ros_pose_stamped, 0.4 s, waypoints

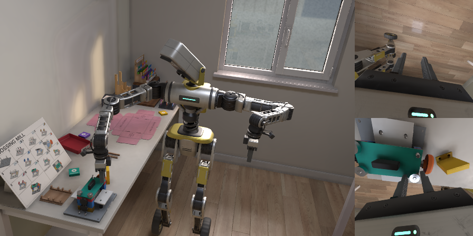R 575 -314 113, 0 1 -100, -94 -35 -1, 33. L 330 369 229, 0 -2 -100, 100 0 0, 40. Base. Camera 1707 286 1072, -88 -19 -44, -24 97 6
right_pose: {position: {x: 0.5751, y: -0.3144, z: 0.1129}, orientation: {x: -0.822, y: 0.569, z: 0.003, w: 0.005}}
right_gripper: {position: 0.0329}
left_pose: {position: {x: 0.3303, y: 0.3694, z: 0.2294}, orientation: {x: 0.706, y: 0.708, z: -0.006, w: 0.005}}
left_gripper: {position: 0.0403}
base: {forward: 0.0000, left: 0.0000, turn_left: 0.000}

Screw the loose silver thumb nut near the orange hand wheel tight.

right_pose: {position: {x: 0.5754, y: -0.3146, z: 0.1126}, orientation: {x: -0.987, y: 0.159, z: 0.003, w: 0.003}}
left_pose: {position: {x: 0.3301, y: 0.3696, z: 0.2293}, orientation: {x: 0.706, y: 0.708, z: -0.009, w: 0.007}}
base: {forward: -0.0001, left: 0.0000, turn_left: 0.000}
